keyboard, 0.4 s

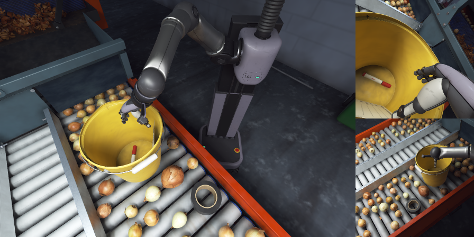R -160 460 338, 7 100 -5, -95 8 30, 81, tips 12 -8 104, 18 87 105, 4 86 105, -11 87 103. Camera 1620, -2 79 61, 100 3 0

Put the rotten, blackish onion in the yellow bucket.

> d76 r17 w34 i1 e12 j4
